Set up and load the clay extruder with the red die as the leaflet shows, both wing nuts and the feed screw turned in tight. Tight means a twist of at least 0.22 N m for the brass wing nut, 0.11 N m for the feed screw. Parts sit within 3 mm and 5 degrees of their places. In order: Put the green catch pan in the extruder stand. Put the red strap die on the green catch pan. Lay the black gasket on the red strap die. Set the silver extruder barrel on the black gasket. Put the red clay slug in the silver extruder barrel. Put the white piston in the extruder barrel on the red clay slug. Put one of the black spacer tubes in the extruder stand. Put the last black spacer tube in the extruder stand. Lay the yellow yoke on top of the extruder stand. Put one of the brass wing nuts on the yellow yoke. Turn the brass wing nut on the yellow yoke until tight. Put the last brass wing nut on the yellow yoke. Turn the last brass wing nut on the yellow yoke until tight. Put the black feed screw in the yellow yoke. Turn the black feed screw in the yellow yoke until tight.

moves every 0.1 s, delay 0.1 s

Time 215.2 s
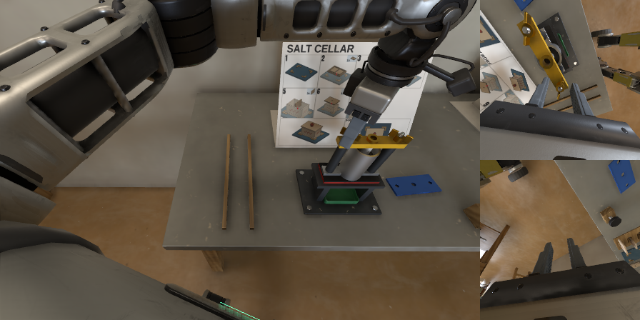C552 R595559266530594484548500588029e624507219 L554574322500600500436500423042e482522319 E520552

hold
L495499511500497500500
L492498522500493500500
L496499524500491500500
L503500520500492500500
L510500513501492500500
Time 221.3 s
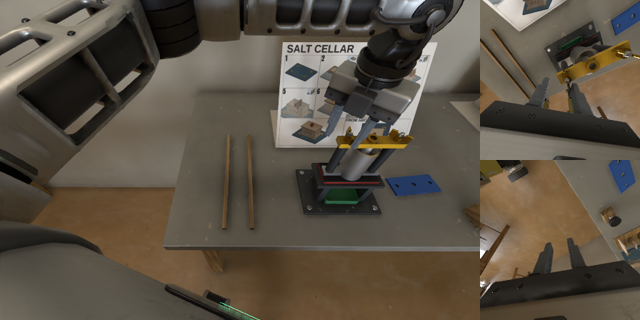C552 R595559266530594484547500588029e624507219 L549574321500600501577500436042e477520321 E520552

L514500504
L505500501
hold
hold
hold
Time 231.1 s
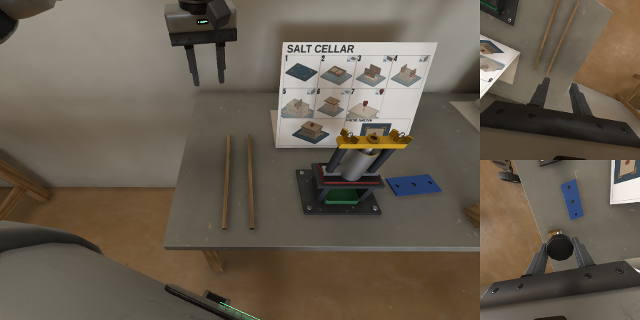C552 R636572312500600500500500600046e621513241 L483560349500600499402499479040e419518320 E520552

R456476515
R455477513
R455478512e489485512
R454480511e487484513
R453481509e487486513
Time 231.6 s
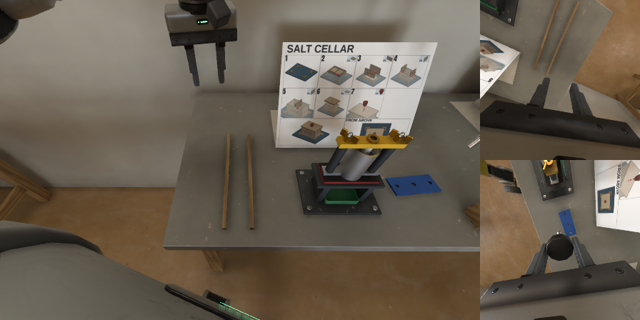C552 R611559320500600500500500600046e616506248 L483560349499600499402499479040e419518320 E520552

R452483507e487487513
R451484506e486488513
R450486504e485489514
R450490502e484489513
R453498499
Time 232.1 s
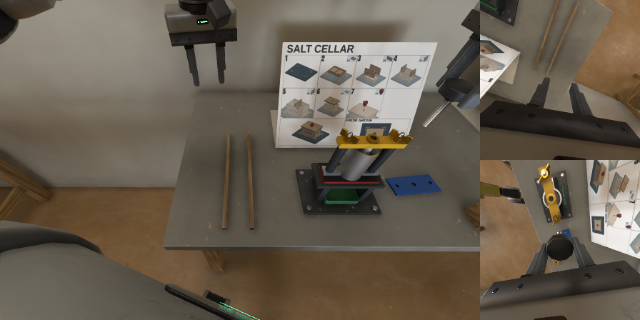C552 R584550323500600500500500600046e608498255 L483560349500600499402499479040e419518320 E520552

R459506498
R473515498
R488520499
R497514500
R500504500
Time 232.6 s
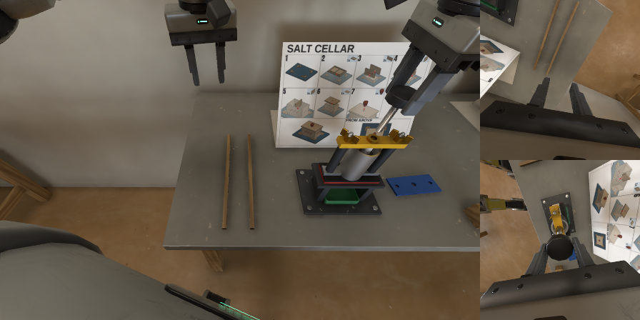C552 R566554323500600500500500600046e603498261 L483560349500600499402499479040e419518320 E520552

hold
hold
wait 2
R500502499
R501504498
R501504499
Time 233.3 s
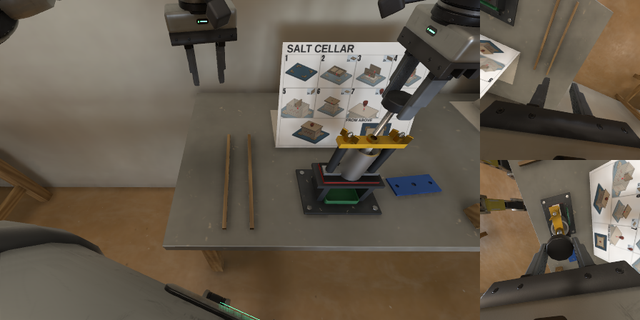C552 R566556322500600500500500600046e604498261 L483560349500600500402499479040e419518320 E520552

R500504500
R500505500
R500505500
R500505500500500501500
R500504500
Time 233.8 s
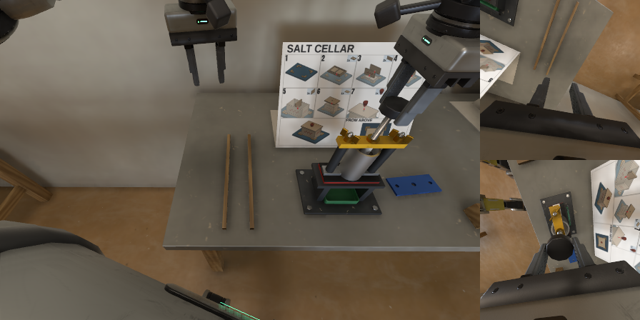C552 R566559322500600500500500600046e604499261 L483560349500600499402499479040e419518320 E520552

R500502500
hold
hold
R500500500500523500500e497494500
R500500500499547500500
R500500500499554500500
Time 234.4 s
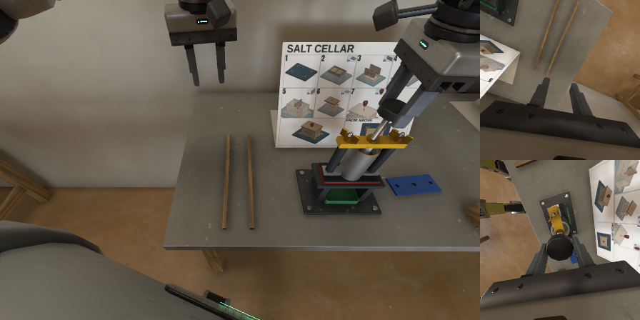C552 R566560322499600500514500599046e604499261 L483560349500600500402499479040e419518320 E520552

R500500500499554500500e494489499
R500500500499554500500
R500500500499555500500
R500500500499555500500
R500500500499555500500
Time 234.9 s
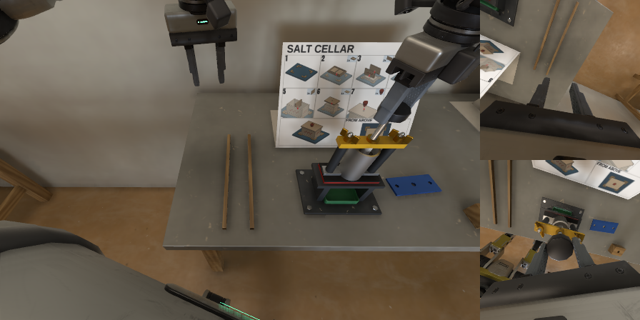C552 R566560322500600500593500538046e601494260 L483560349500600500402499479040e419518320 E520552

R500500500499554500500e492488498
R500500500500554500500
R500500500500555500500e496493498
R501500500500551500514
R501500500500531500510
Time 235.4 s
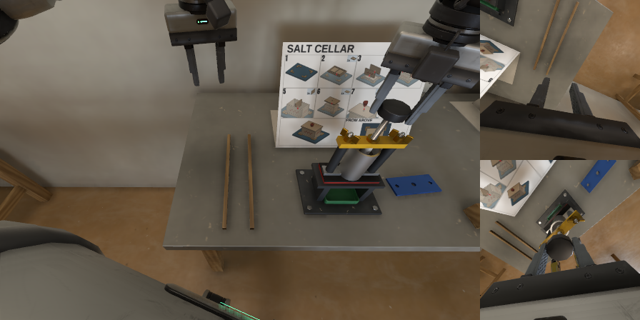C552 R566560322500600500579500439046e598489260 L483560349500600499402499479040e419518320 E520552

R500500500500511500500
hold
hold
hold
hold
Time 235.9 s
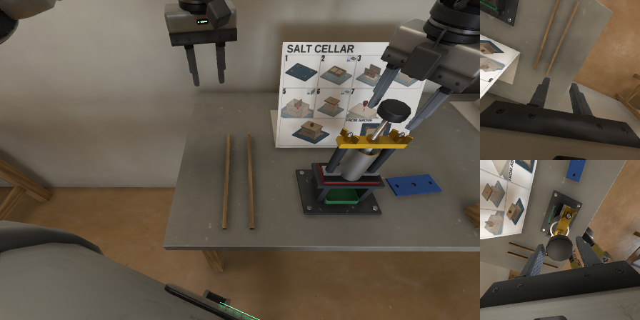C552 R566560322500600500559500419060e597487259 L483560349500600500402499479040e419518320 E520552

hold
R500499500
R500491500
R500482501
R500484509
R500491517
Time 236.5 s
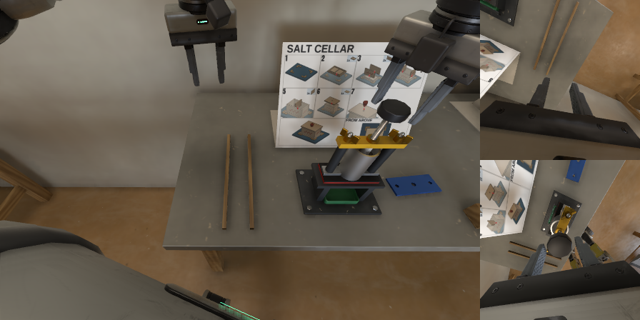C552 R566556322500600500559500419056e597486259 L483560349500600499402499479040e419518320 E520552

R500498522
R500501522
R500503514
R501505506
R501504502
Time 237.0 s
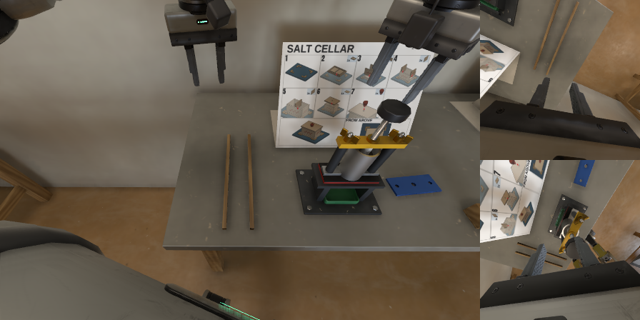C552 R566554332499600499559500419056e592489265 L483560349500600500402499479040e419518320 E520552

hold
hold
R500502498
R499502487
R496503475
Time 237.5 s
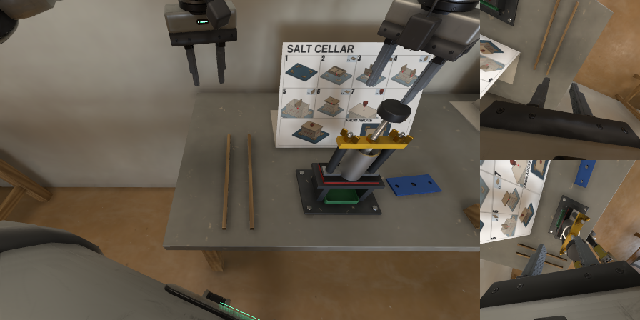C552 R566555332500600500559500419056e592489266 L483560349500600499402499479040e419518320 E520552

R485503476500500500500
R474503486
R473503503
R481503518
R498502525
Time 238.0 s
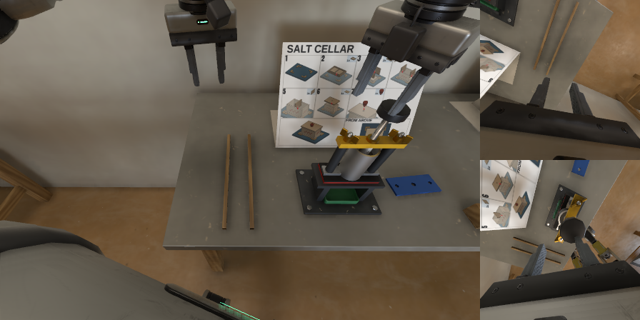C552 R557555326501600500559499419057e591486263 L483560349500600500402499479040e419518320 E520552

R513502525
R525502514
R529502498
R519502482
R504502474
